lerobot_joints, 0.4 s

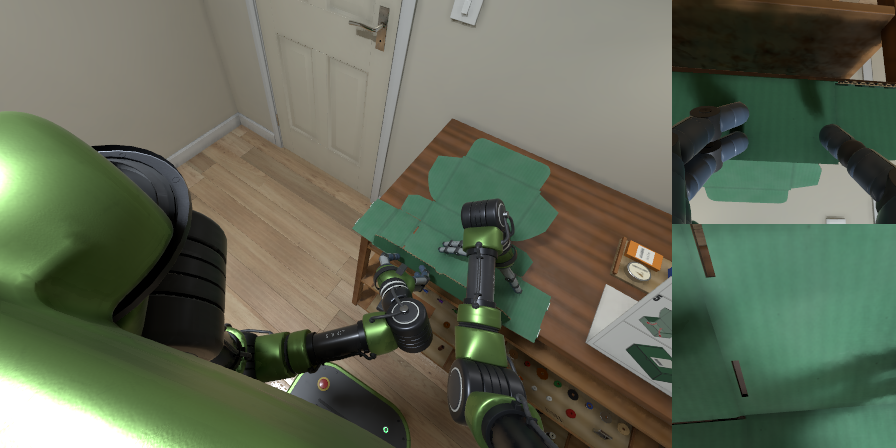R joints -21 23 81 -41 -112 -76, 583 -104 795, 11 0 -99, 8 100 1, 126, tips 0 -106 124, 12 105 127, -12 103 128. L joints -48 -12 119 -64 -98 -44, 459 60 856, 78 -5 -62, 9 100 3, 50, tips 0 34 146, 12 -33 147, -12 -33 147. Torso joints 558. Base. Head 33 57. Camera 85 39 1551, 46 29 -84, 54 -84 0
{"right_j1.pos": -20.8, "right_j2.pos": 22.8, "right_j3.pos": 81.4, "right_j4.pos": -40.9, "right_j5.pos": -112.4, "right_j6.pos": -76.1, "right_grip.pos": 100, "right_thumb_x.pos": 0.0, "right_thumb_y.pos": -106.1, "right_thumb_z.pos": 124.0, "right_index_x.pos": 11.5, "right_index_y.pos": 104.8, "right_index_z.pos": 126.5, "right_middle_x.pos": -11.5, "right_middle_y.pos": 102.7, "right_middle_z.pos": 128.1, "left_j1.pos": -47.9, "left_j2.pos": -11.8, "left_j3.pos": 119.3, "left_j4.pos": -64.0, "left_j5.pos": -98.1, "left_j6.pos": -43.8, "left_grip.pos": 40, "left_thumb_x.pos": 0.0, "left_thumb_y.pos": 34.2, "left_thumb_z.pos": 145.7, "left_index_x.pos": 11.5, "left_index_y.pos": -32.8, "left_index_z.pos": 146.8, "left_middle_x.pos": -11.5, "left_middle_y.pos": -33.0, "left_middle_z.pos": 146.6, "t1.pos": 557.9, "forward.pos": 0.0, "left.pos": 0.0, "turn_left.pos": 0.0, "pan.pos": 32.6, "tilt.pos": 57.1}

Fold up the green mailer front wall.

{"right_j1.pos": -21.0, "right_j2.pos": 22.4, "right_j3.pos": 78.8, "right_j4.pos": -41.1, "right_j5.pos": -110.8, "right_j6.pos": -74.5, "right_grip.pos": 100, "right_thumb_x.pos": 0.0, "right_thumb_y.pos": -100.0, "right_thumb_z.pos": 129.0, "right_index_x.pos": 11.5, "right_index_y.pos": 94.3, "right_index_z.pos": 133.9, "right_middle_x.pos": -11.5, "right_middle_y.pos": 101.8, "right_middle_z.pos": 128.5, "left_j1.pos": -38.9, "left_j2.pos": -8.8, "left_j3.pos": 115.3, "left_j4.pos": -60.2, "left_j5.pos": -83.1, "left_j6.pos": -48.8, "left_grip.pos": 40, "left_thumb_x.pos": 0.0, "left_thumb_y.pos": 34.4, "left_thumb_z.pos": 145.8, "left_index_x.pos": 11.5, "left_index_y.pos": -32.6, "left_index_z.pos": 147.1, "left_middle_x.pos": -11.5, "left_middle_y.pos": -33.9, "left_middle_z.pos": 146.8, "t1.pos": 556.4, "forward.pos": 0.1, "left.pos": 0.0, "turn_left.pos": 0.0, "pan.pos": 32.6, "tilt.pos": 57.1}
